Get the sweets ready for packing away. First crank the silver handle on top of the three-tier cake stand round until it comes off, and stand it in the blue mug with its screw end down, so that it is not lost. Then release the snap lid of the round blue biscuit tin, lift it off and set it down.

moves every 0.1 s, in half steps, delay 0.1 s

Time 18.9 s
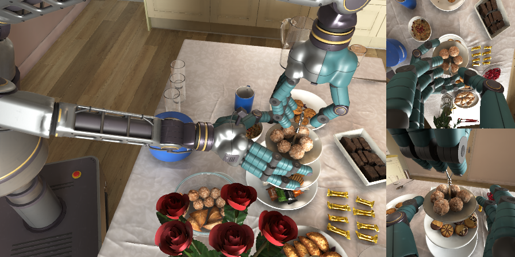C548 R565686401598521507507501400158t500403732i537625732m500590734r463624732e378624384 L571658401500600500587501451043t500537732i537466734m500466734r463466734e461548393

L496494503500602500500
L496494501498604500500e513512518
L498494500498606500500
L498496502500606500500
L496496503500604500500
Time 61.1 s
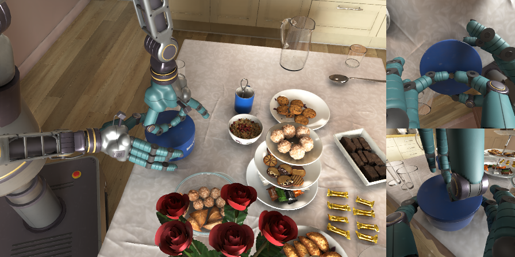C548 R467724442587534536539500408169t500397732i537625732m500594735r463625732e360612342 L474716445499600500422499437012t500523708i537359724m500483710r463358724e451520436

L498476500t500497499m500504498r500491493
L496472503m500505498
L496466503t500496499i500499500
L496464501t500495498i500501501m500506497r500501500
L498468500i500503502m500507497r500501501
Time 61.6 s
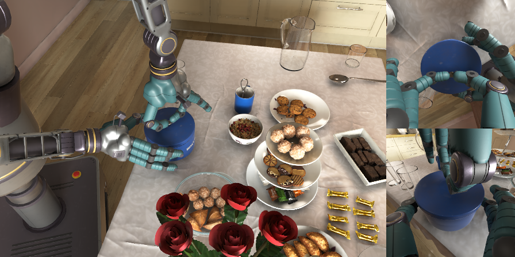C548 R467724442587534536539500408169t500397732i537625732m500594735r463625732e360612342 L474711445500600500422500437009t500522708i537348717m500485710r463343713e447515434

L498474500t500495497i500502501m500508496r500501501
L498482502t500494497i500502501m500509496r500504503
Li500502501m500510495r500502501
Lt500493497i500503502r500501500
Lt500492496i500503502m500511494r500504502
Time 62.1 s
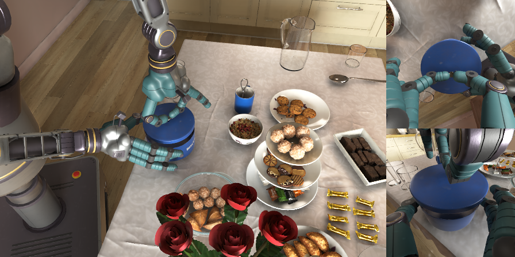C548 R467724442587534536539500408169t500397732i537625732m500594735r463625732e360612342 L474705445499600500422500437008t500521708i537353719m500485710r463348717e443511433

Li500503502m500512494r500508505
Li500503502m500513493r500509506
Rt500515503m500478502 L498486502t500491495i500503502
Rt500499500m500500501 L499466504i500503502m500514492r500505503
Rm500501500 L504438513
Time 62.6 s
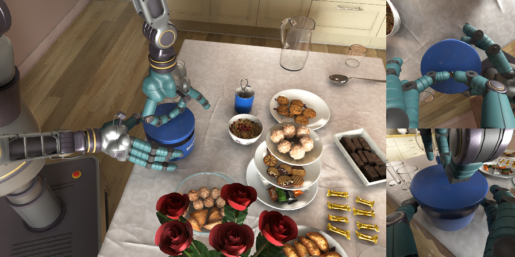C548 R467724442587534536539500408170t500396732i537625732m500595735r463625732e360612342 L474705445499600500422499437008t500521708i537357722m500485711r463356722e443511432

Rt500499500m500502500 L511414525t500490494i500503502m500516491r500503502
Rt500499501m500501500 L523414547500498500500t500489494i500503502r500503502
Rt500498501m500502500 L537436570500496500500i500504502m500517490r500503502
Rt500491501i500516492m500513500r500516492 L549466591500494502500i500503502m500518490r500503502
Rt500490501i500526485m500517500r500522488 L555486602502492502500t500488493i500503502r500503502
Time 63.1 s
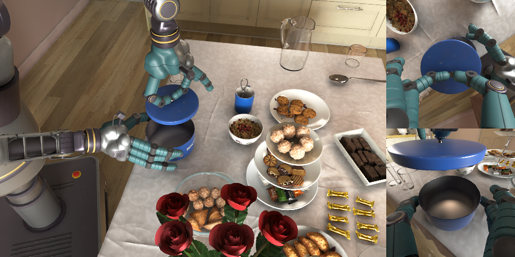C548 R466724442587534537539500408176t500393732i537625732m500598735r463625732e360612342 L478688454500600500423500436007t500521708i537361725m500485711r463361725e431501435

R500498502500498500500t500491500i500526484m500514500r500522487 L555494602502494502500i500503501m500519489r500503502
Rt500495499i500521485r500520486 L553496600502494500500
R491496497i500514490r500516488 L553496600502494498500t500487493i500503501m500520488r500503502
R483496495i500509493r500512491 L553496600501494496500
R470494489r500507494 L553496600503494495500t500486492i500503502m500522487r500504502
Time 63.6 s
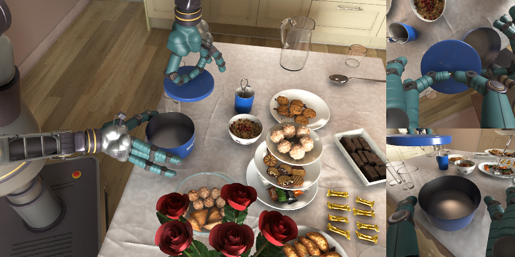C548 R467724442586534537539500408202t500382732i537657712m500616735r463654714e360612341 L492686476498600499427498432007t500521708i537366727m500485711r463365727e441509440

R457492486i500502498m500500499 L553494600504492497500
R450490481 L553496600504492497500t500486491i500504502m500523485r500503501
R449484479r500501499 L553498600503494495500t500485491i500504502m500524485r500503501
R450480481m500501500e482486477 L550512597503494495500i500504502r500503501
R452474482 L547530591503494495500i500503502m500525484r500503501
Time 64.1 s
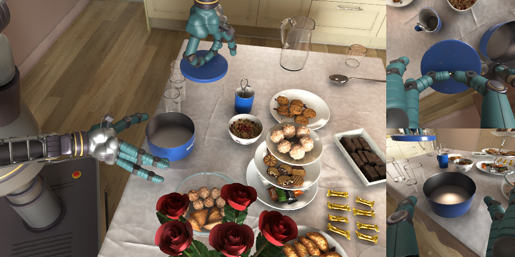C548 R456723438586535537539500408202t500381732i537664707m500616734r463663707e355610335 L508687504498600499431498428007t500520708i537371730m500485711r463370730e452522448

R459474485 L540558574503494495500i500503501r500503501
R463478488 L528584552503494495500
R474482489 L513602528503494493500
R481486493 L502608512503494493500t500484490i500501501r500501501
R489490498 L498604500
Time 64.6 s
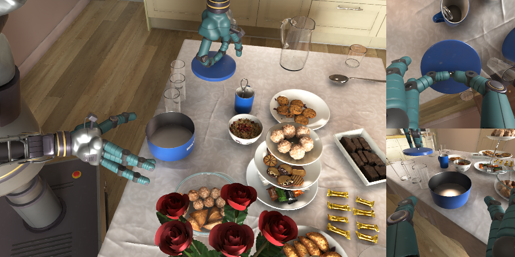C548 R446718433586535537539500408202t500381732i537664707m500617734r463664707e350605329 L517704521497600499435497424007t500520708i537375731m500485711r463374731e464543458

R494494501 L498596498503498495500
L498580498
L496566499
L498546498
L498530498
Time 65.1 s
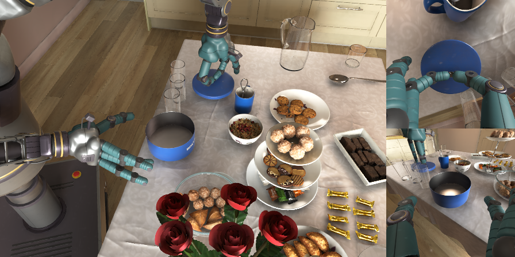C548 R445717433586534537539500408202t500381732i537664707m500617734r463664707e349605328 L517728522498600500437499423007t500520708i537375732m500485711r463375732e470559462

L498514500
hold
hold
hold
hold
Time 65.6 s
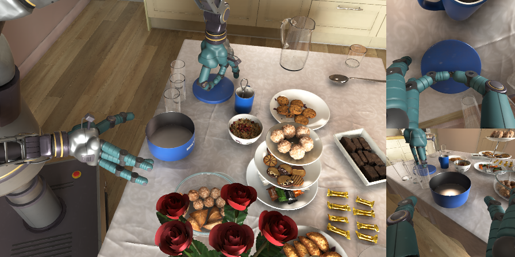C548 R445717433586534537539501408202t500381732i537664707m500617734r463664707e349605328 L517733521499600500437500423007t500520708i537376732m500485711r463375732e471561463

hold
hold
L498498500
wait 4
L498500502
L498504502
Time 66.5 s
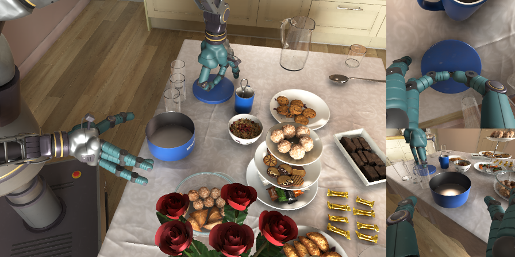C548 R445717433586534537539501408202t500381732i537664707m500617734r463664707e349605328 L517733521499600500437500423007t500520708i537376732m500485711r463375732e471561463

L498506500
L498496500
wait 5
Lt500489493m500520488
Lt500496498m500507497
Lt500501500m500499500
hold
Lt500502500m500498500
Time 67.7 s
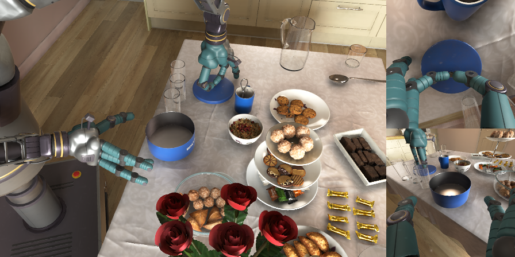C548 R445717433586534537539501408202t500381732i537664707m500617734r463664707e349605328 L517733521500600500437500423008t500521708i537376732m500484711r463375732e471562463

Lt500503500m500497500
Lt500506500i500493497m500492500r500493497
Lt500510500i500478488m500489500r500478488
Lt500507500i500473484r500471482
Li500475483
Li500483487r500483487
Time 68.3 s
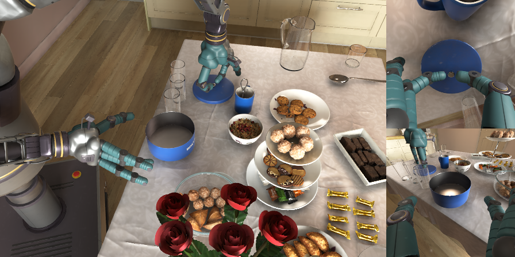C548 R445717433586534537539501408202t500381732i537664707m500617734r463664707e349605328 L517733521499600500437500423028t500530708i537356722m500473711r463355721e471562463

Li500489491r500489492
Lt500501500m500499499r500493494
L498484500t500506500i500496497m500493499r500497497
L498470500t500509502m500491502
L498448500m500492502
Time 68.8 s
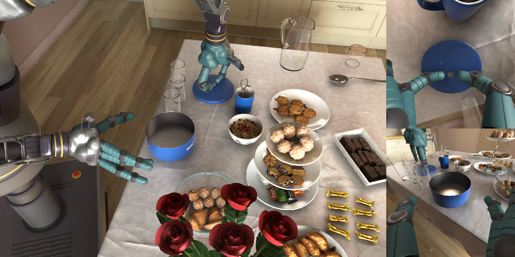C548 R445717433586534537539501408202t500381732i537664707m500617734r463664707e349605328 L517733521499600500437500423034t500532708i537337708m500470710r463337708e471561463

L494434499r500499499
L489418498
L487414494
L487422494
L487438494
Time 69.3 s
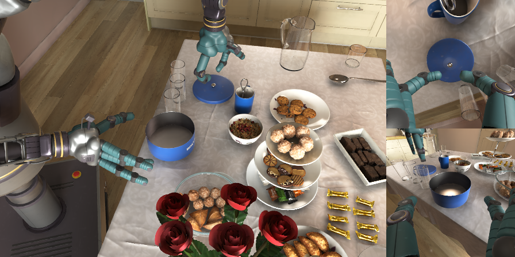C548 R445717433586534537539501408202t500381732i537664707m500617734r463664707e349605328 L516716521501600501437501423049t500540710i537336707m500462712r463336706e466547460

L489456498
L492472499
L496486501
hold
hold
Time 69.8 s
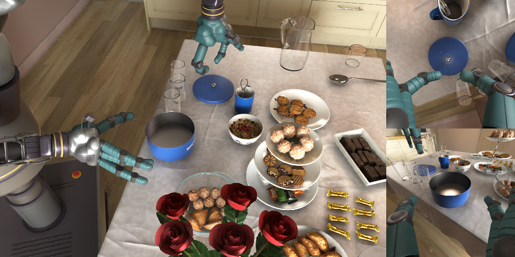C548 R445717433586534537539501408202t500381732i537664707m500617734r463664707e349605328 L514706519500600501437500423049t500540710i537336707m500462712r463336706e463540458

L496496501
hold
hold
hold
hold
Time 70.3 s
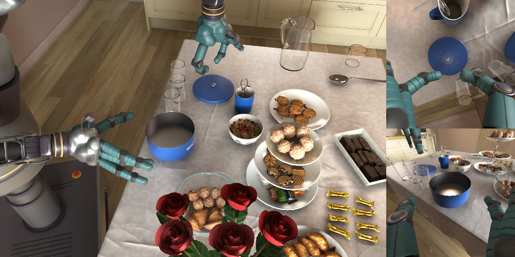C548 R445717433586534537539501408202t500381732i537664707m500617734r463664707e349605328 L514706519500600500437500423049t500540710i537336707m500462712r463336706e463540457

hold
hold
hold
hold
hold
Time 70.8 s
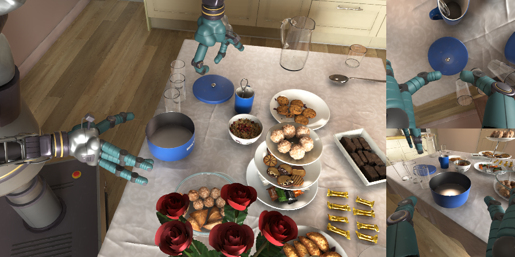C548 R445717433586534537539501408202t500381732i537664707m500617734r463664707e349605328 L514706519499600500437500423049t500540710i537336707m500462712r463336706e463540457

hold
hold
hold
hold
hold
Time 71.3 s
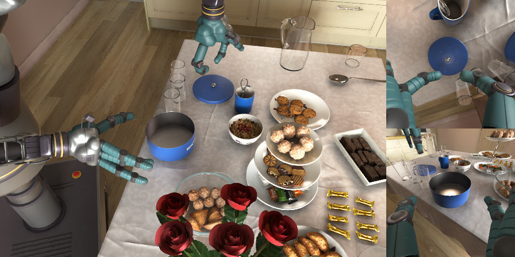C548 R445717433586534537539501408202t500381732i537664707m500617734r463664707e349605328 L514706519499600500437500423049t500540710i537336707m500462712r463336706e463540457

done
